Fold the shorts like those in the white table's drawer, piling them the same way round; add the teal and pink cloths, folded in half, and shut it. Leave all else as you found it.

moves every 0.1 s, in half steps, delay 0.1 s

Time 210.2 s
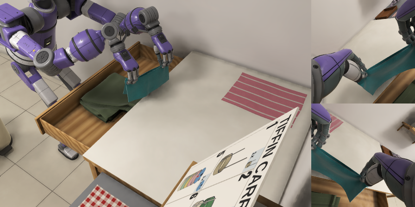C543 R467697498500600500563500423000t514542623i518558626m503555625r488550622e382674501 L501697525500600500436500577000t518456623i521440626m504443625r488448622e448684597

hold
hold
hold
hold
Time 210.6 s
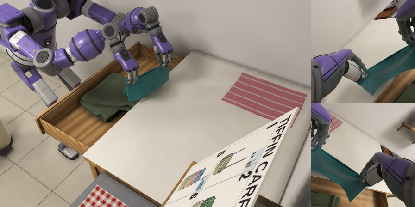C543 R467697498500600500563500423000t514542623i518558626m503555625r488550622e382674501 L501697525500600500436500577000t518456623i521440626m504443625r488448622e448684597

hold
hold
hold
hold
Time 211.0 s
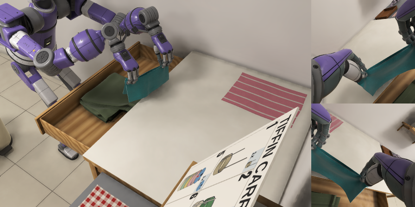C543 R467697498500600500563500423000t514542623i518558626m503555625r488550622e382674501 L501697525500600500436500577000t518456623i521440626m504443625r488448622e448684597

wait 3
R491506501493494493500 L487506509493494493500
R482512505485490486500 L470512521485488486500e499572547
R476518507481488484500 L461520525481486484500
R476518507481486484500 L460522523480488482500
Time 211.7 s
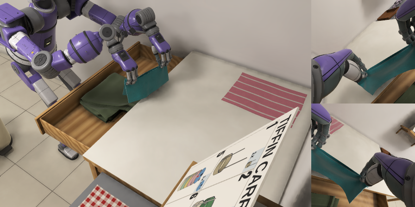C543 R467698498503600497565496425000t514543623i518558626m503555625r488550622e378677498 L499698526503600497434504575000t517456623i521440626m504443625r488448622e448691601

R477522506481486484500 L462524522481488484500
R476526507480486482500 L462526522481486484500
R477528509482488481500 L464530522482486481500
R479528508483488480500 L466532521483488480500
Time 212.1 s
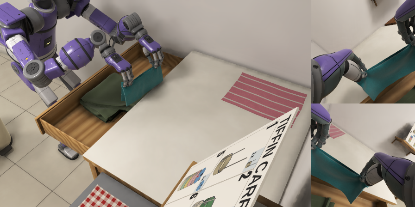C543 R462703499518597482571475434000t514543623i518559626m503555625r488550622e369684493 L490703531519597483429526565000t517456623i521440626m504443625r488448622e443707612

R479534508483488480500 L466534521483490480500
R477538509482490478500 L465538520483490480500
R477542509482490478500e449532489 L465542520483488480500
R480540509485490479500 L468540517485488479500
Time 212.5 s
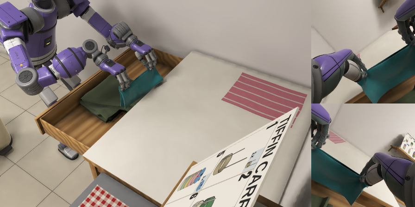C543 R458709501534590473571456445000t514543623i518559626m503556625r488550622e359691490 L484709535534590473429544555000t517455622i521440626m504442625r488448622e435720621

R486526505491492487500 L480526509491494487500
Rr500499500 L493512505497498495500
L501500502
hold
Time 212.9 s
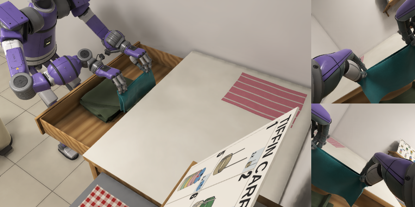C543 R455714502544584469569446452000t515544622i517559626m503556625r488550622e352695489 L480714537544584468431554548000t517455622i521440626m504442626r488448622e428727627

hold
hold
hold
hold
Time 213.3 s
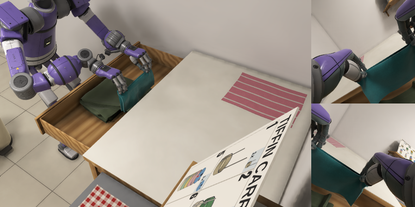C543 R455714502544584469569446452000t515544622i517559626m503556625r488549622e352695489 L480715537544584469431554548000t517455622i521440626m504442626r488448622e428727627

hold
hold
hold
hold
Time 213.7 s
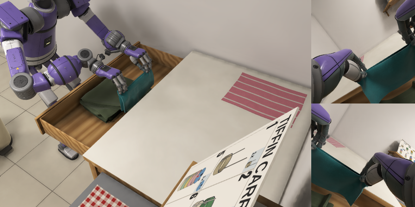C543 R455714502544584469569446452000t515544622i517559626m503556625r488549622e352695489 L480715537544584469431554548000t517455622i521440626m504442626r488448622e428727627

hold
hold
hold
hold
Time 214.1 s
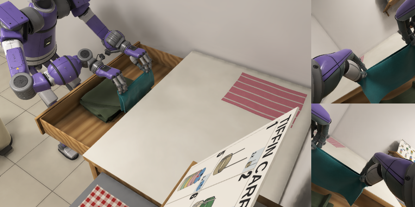C543 R455714502544584469569446452000t515544622i517559626m503556625r488549622e352695489 L480715537544584469431554548000t517455622i521440626m504442626r488448622e428727627

hold
R487502509 L487500509499500498500
R475504517499500498500 L475502517
R469504522 L469506522499500498500e488512525
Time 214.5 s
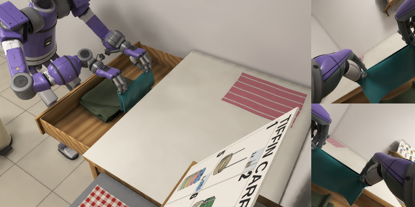C543 R455715503544584469569446452000t515544622i517559626m503556625r488549622e352696489 L479714537544584469431554548000t517455622i521440626m504442626r488448622e427727627

R470506521499500498500 L470508521499500498500
R474516518498500497500 L474516518499500498500
R475524517 L475522517499500498500
R475530517e485514503 L475528517499500498500
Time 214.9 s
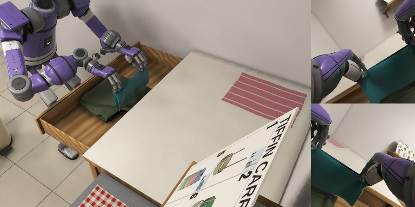C543 R449716507546583468568444452000t514544622i517559626m503556625r488549622e349698489 L473716542545583468432556548000t517455622i521440626m504442626r488448622e424730632

R475530517499500498500e485512503 L475530517499500498500
R474526516e485514503 L474526518
R473520517e485514503 L472522519
R470518521501500502500e488512504 L470518521
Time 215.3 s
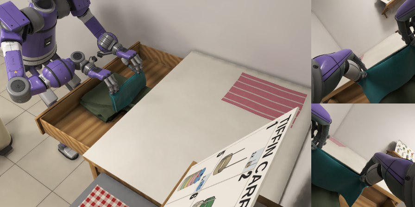C543 R444721510547582468567443453000t514544622i517559626m503556625r488549622e345701489 L469721545546582467433557547000t517455622i521440626m504442626r488448622e419733638

R469516522e488510504 L469514522501500502500
R466514524e488510504 L467512523
R467510523501500502500 L469510522
R479506515 L480506517
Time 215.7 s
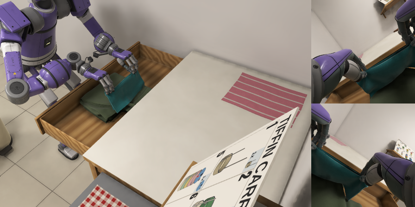C543 R437725515546583468568444453000t514544622i517559626m503556625r488549622e342704490 L461725550546583467432556548000t517455622i521440626m504442626r488448622e414735643

hold
hold
hold
hold
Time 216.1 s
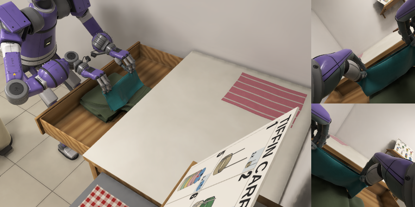C543 R434726517546583468568444452000t515544622i517559626m503556625r488549622e341705490 L459726552546583467432556548000t517455622i521440626m504442626r488448622e412736646

L500500500
L502502499
R502500499 L503504500
hold
hold
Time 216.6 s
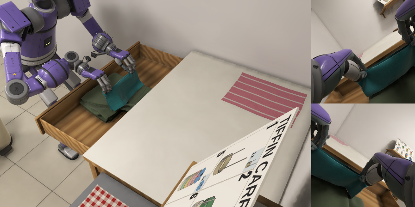C543 R434726517546583468568444452000t515544622i517559626m503556625r488549622e341705490 L459726552546583468432556548000t517455622i521440626m504442626r488448622e412736645

R500498500
hold
R495502503 L493502505501500502500
R484508511500500503500 L484506511502500503500
R475512517501500504500 L475512517502500503500
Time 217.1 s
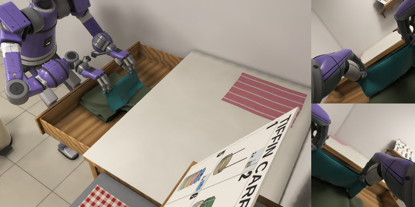C543 R434726517546583468568444452000t515544622i517559626m503556625r488549622e342705490 L459726552545583468432556548000t517455622i521440626m504442626r488448622e412736646

R473514521503500505500 L475516520502500503500
R472518519 L473518521502500503500e484500523
R472522519502500503500 L472520522503500505500e483500524
R470524521503502505500 L470524521503500505500e478500525
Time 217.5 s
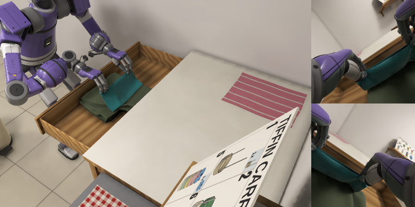C543 R429729521543585470570447452000t515544622i517559626m503556625r488549622e340707491 L453730556543585469431553549000t517455622i521440626m504442626r488448622e409736650

R470528523505500507500 L470528523506500505500e477500526
R470532523506500508500 L470532523507500507500e477500526
R470534521506500508500 L470534523506498508500e478500525
R474532518506500508500 L474532518506498508500e479500522
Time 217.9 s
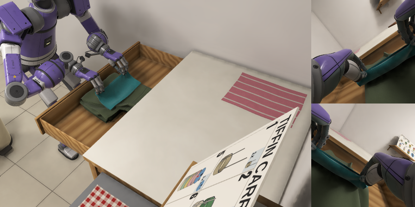C543 R423735526540588472572452450000t515543623i517559626m503556625r488549622e337710493 L447735561539588472429548551000t517455622i521440626m504442626r488448622e404736655

R477530516505500507500 L479528515505500507500e482498520
R482526513505500507500 L482526513505500507500e487498516
R485526510505500507500 L485526510505500507500e489500512
R490518507503500505500 L490520507503500505500
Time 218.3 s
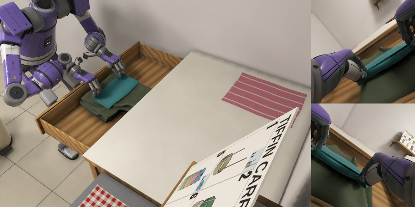C543 R418741529535590476574457448000t515543623i517559626m503556625r488549622e335712494 L442741564535590475426543552000t517455622i521440626m504442626r488448622e400736659

hold
R498502501
hold
hold
R495502503500500503500 L496500505501500502500
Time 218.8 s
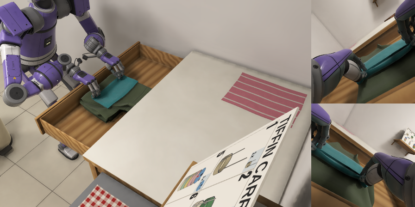C543 R416744530533591477575459448000t515543623i517559626m503556625r488549622e334713495 L441744565533591477425541552000t517455622i521440626m504442626r488448622e399736660

R489502508501500504500 L490502510502500503500
R485502510503500505500 L485504510503500505500
R487502509 L485504510
R491502504
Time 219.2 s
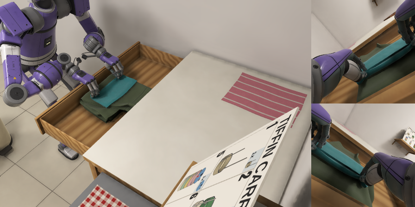C543 R414744532531592478576462447000t515543623i517559626m503555625r488549622e334713495 L439744567531592478424538553000t517455622i521440626m504442625r488448622e398736661

R496502501501500502500
L500500500501500502500
hold
hold
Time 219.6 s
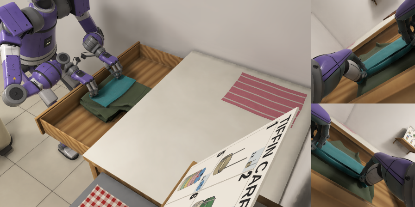C543 R413744532530593479576463447000t515543623i517559626m503555625r488549622e333714495 L438745567531593478424538553000t517455622i521440626m504442625r488448622e398736662

Lt502476488
Rt503518492i502482494m501494497r500502500 Lt501483492i499516494m501507496r500498500
Rt501504499i503491497m501499499r500506500 L502498499t499497499i499508498m500503499r500496500
R502498499t500494501i503498499m501502500r500507500 Lt498509502i499502500m500499500r500493500
Rt499491502i502500499m500504500r500507499 Lt498511502i499501499m500498500r500494500
R503498500501500502500i501499499m500502500r500504500 Lt498510502
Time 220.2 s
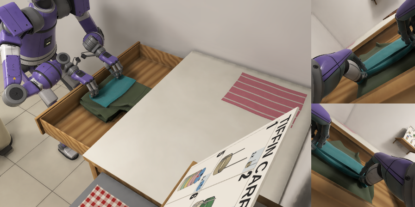C543 R413744532530593479576463447002t516541624i520559626m504557626r488554622e333714495 L438744567530593479424537553002t516458623i521440626m504442626r488444622e398736661

Rt499492501i500504500m500504500r500506500 L502498499501500502500t499509501i500497500m500497500r500496500
Rt500498500i500502500m500501500r500503500 Lt500503500i500498500r500498500
R500498500501500502500t500497499i500505500m500504499r500505500 L502498499501500502500t500502499i500496500m500496500r500496500
R502498499t500500499i500502500m500502500r500502500 Lt500500499i500498500m500498500r500498500
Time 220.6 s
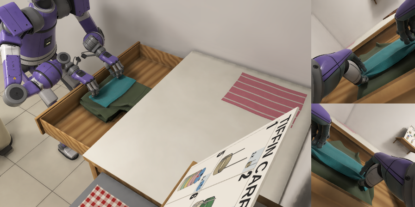C543 R414744532530593479576464447013t515532625i521560625m504560625r488560622e334714495 L438744567530593479424536553015t515469625i521440625m504439625r488439622e398736661

R502496499501500502500t500496500i500505500m500505500r500505500e507494495 L502498499501500502500t500503500i500495500m500496500r500496500
R503494498501500502500t500497500i500502500m500502500r500503500e508492494 L503494498t500502500i500497500
R505480494505500507500t500496500i500504500m500504500r500504500e514486492 L507478495505500507500t500503500i500497500m500497500r500497500
R511464492507500510500i500502500m500502500e522482490 L510462493508500511500i500498500m500498500r500498500
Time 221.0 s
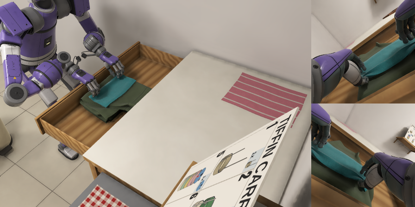C543 R414743532528594480577465446021t515529624i521565625m504565625r488565621e335713495 L438744567529594480423535554021t515471624i521435625m504435625r488435622e399736660

R518454487507500510500e528478488 L516454489507500510500
R525452483505500507500e528476488 L523454484505500507500
R530452479503500505500e526474489 L528454478503500505500
R533456477503500505500t500499500i500501500m500501500r500501500e526474489 L534456476t500499500m500501500
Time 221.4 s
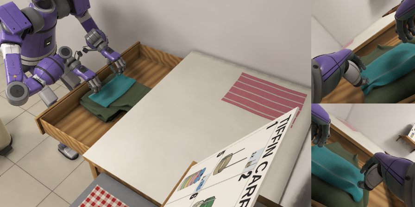C543 R417735530523596484579472445025t515527624i521567625m504567625r487567622e340708492 L441735565523596484421528555025t515473624i521433625m504433625r488433622e406737649

R534460479e526474489 L541456479502500503500i500501500
R530460484502498503500t500498500i500502500m500502500r500502500e523476491 L547458484r500501500
R529462485502496503500 L552458488501500502500t501496500i500502500m500501500
R530462487502496503500t501498500i500502500m500502500r500502500 L560458492t500499500m500501500r500502500
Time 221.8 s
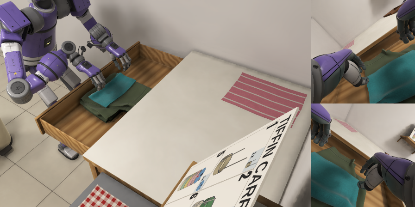C543 R423727526520597486579475445026t515526624i521567625m504568625r487568622e345703490 L448727561521597485421525556023t515472624i521433625m504434625r488433622e415735638

R528466488502496503500 L565460496t500497499i500502499m500502499
R528468491503496505500t500497500i500502500m500502500r500502500 L571462497500500500500t500499500i500502500m500502500r500502500
R528470491503496505500i500502500m500502500 L575464496t500497500m500501500r500502500
R529472492503496505500t500497500i500503500m500503500r500502500 L581464494499500498500t501490498i500505499m500502499r500503500
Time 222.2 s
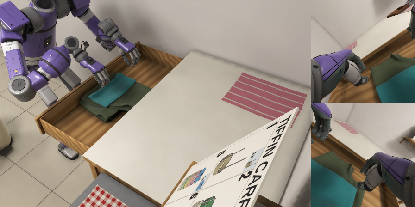C543 R429720523518598488582478447030t515524624i521570625m504570625r487570622e350699489 L461719559520597486421524556019t515469624i521436625m504436625r488435622e425730633

R527474493503496505500r500502500 L585468497498500497500t500499500i500502500m500503500
R527476493503496505500t500497500i500503500m500503500r500503500 L591470498t500496499i500503500m500502500r500503500
R527480496503496505500 L594474498498500497500t499503502i500499501m500500501
R525482497503496505500t500497500i500502500m500502500r500502500 L593482496497500495500t500502501m500500501r500503500
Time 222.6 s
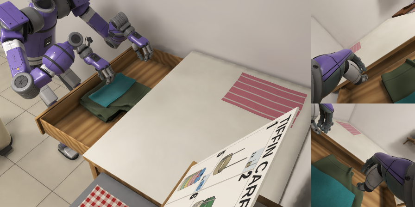C543 R435714522514599491584484449037t515521624i521573625m504573625r487573622e355695490 L480711558521597485421525556011t515465623i521439625m504438625r488438622e433723630

R522486497502496503500 L590492496495500493500t501494498i500504499m500503499
R522486497502496503500t500498500i500502500m500502500r500502500 L587498495495500493500t500499500i500502500m500502500r500502500
R519490496502496503500 L584500495495498493500t500498500r500502500
R519490496502496503500t500498500i500502500m500502500r500502500 L584502495495498493500t500492498i500504499m500502499r500503500
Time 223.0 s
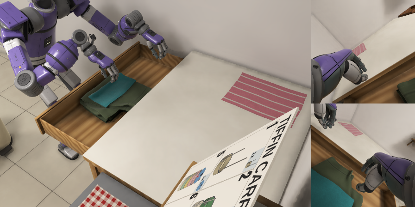C543 R440710521511599494586488451042t515518624i521575625m504575625r487575622e359693491 L499709557523596483422529555006t516462623i521442625m504440625r488441622e439717628

R519492499502496503500 L583504493494500492500t500499501i500503500m500504500
R517492500502496503500t500498500i500502500m500502500r500502500 L580506493494500492500t500496499i500503499m500502499r500503500
R514496500502496506500e513486501 L579510494496500491500t499504502i500499501m500500501
R512498499 L573510493497500492500t500498501i500503501m500504501r500505500
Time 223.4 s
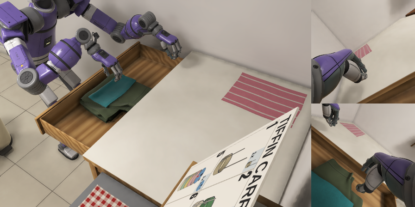C543 R443709521508600496588491453046t515517624i521577625m504577625r487577622e362691491 L517709556527594480423534554001t515460624i521444625m504443625r488444622e443712626

R509498499501498502500 L545508495497500495500m500504501
L518504497t500496500i500506500m500506500
Lt500493497i500505498m500503498
Lt502481492i499512495m500505497
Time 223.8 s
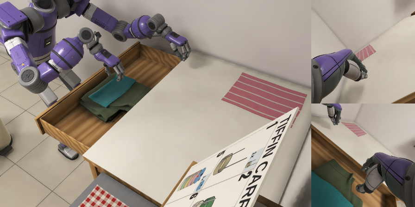C543 R445708521506600497589493455047t515516624i521578625m504578625r487578622e364690491 L527711555530593478424537553000t515459625i521446626m504446626r488449622e446708624

Lt503471486i498517492m501508496e503498505
L499500498t504471485i498518491m501508496e511490519
L500498500i496517492e518480533
Lt504479488i495511494e522472538
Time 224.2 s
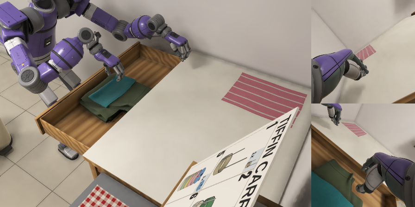C543 R445708521506600497589493455047t515516624i521578625m504578625r487578622e363690491 L527711555530593478424537553000t515451622i525451625m504449624r488449622e446708626

Lt504480489i496512494e520470540
Le520470535
hold
hold
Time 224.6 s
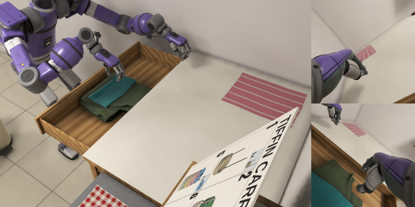C543 R445708521506600497589493455047t515516624i521578625m504578625r487578622e363690491 L527710555531593479424537553000t513448621i521452624m504448625r488449622e450702633

hold
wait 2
B504500500
B514500500
B528501500
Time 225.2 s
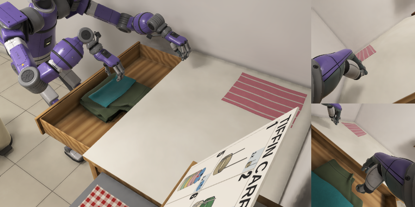C543 R445708521506600497589493455047t515516624i521578625m504578625r487578622e364690491 L527710555531593478424537553000t513448621i521452624m504447625r488449622e451701634

B542501500
B553501500
B559501500
B563501500
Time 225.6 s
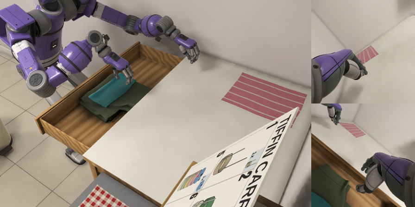C543 R458708512506600497589493455047t515516624i521578625m504578625r487578622e377690483 L540710546531593478424537553000t513448621i521452624m504447625r488449622e464701625

B562501500
B558501500
B550501500
B538501500
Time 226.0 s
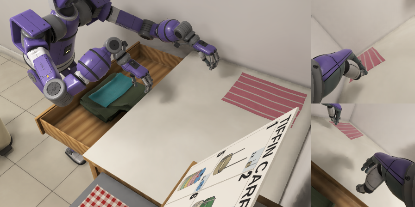C543 R477708499506600497589493455047t515516624i521578625m504578625r487578622e398690468 L559711533530593478424537553000t513448621i521452624m504447625r488449622e485701611

B524500500
hold
hold
L495496503
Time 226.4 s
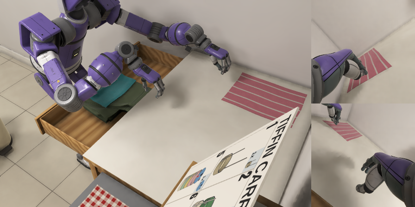C543 R490709491506600497589493455047t515516624i521578625m504578625r487578622e407690462 L571711525530593479424537553000t513448621i521452624m504447625r488449622e495701604

hold
hold
hold
R498500501
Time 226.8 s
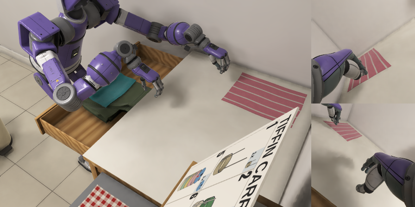C543 R488708492506600497589493455047t515516624i521578625m504578625r487578622e407690462 L570711526531593478424537553000t513448621i521452624m504447625r488449622e494701605

hold
hold
L504502499
L523510491499500498500
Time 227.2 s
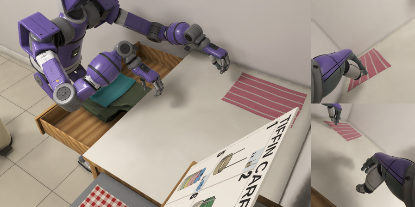C543 R489708491506600497589493455047t515516624i521578625m504578625r487578622e407690462 L570711526531593478424537553000t513448621i521452624m504447625r488449622e494701605

L546520482497500495500
L556526478497500495500
L555528481495500493500
L546526485495500493500
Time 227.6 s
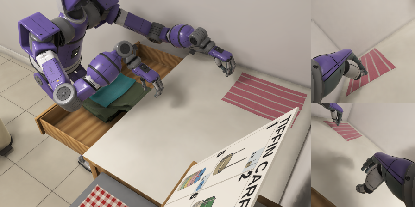C543 R489708491506600497589493455047t515516624i521578625m504578625r487578622e407690462 L578714523532592477425540553000t513448621i521452624m504447625r488449622e495699599

L541530489495498493500
L536530489
L534534489499500496500
L526532489
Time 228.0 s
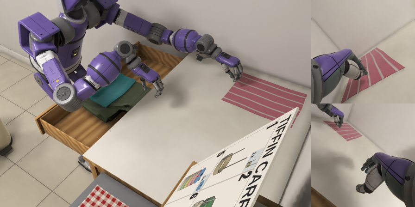C543 R489708491506600497589493455047t515516624i521578625m504578625r487578622e407690462 L586719520535590475426543552000t513448621i521452624m504447625r488449622e495697592

L518530495498500497500
L510524498
L504518499
L502512499
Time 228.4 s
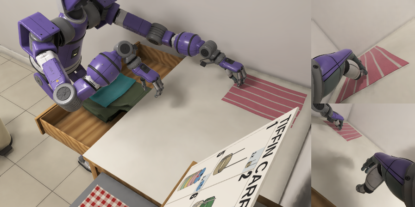C543 R489708491506600497589493455047t515516624i521578625m504578625r487578622e407690462 L591726518537589474427546551000t513448621i521452624m504447625r488449622e495694586

L500508500
L500504500
hold
hold
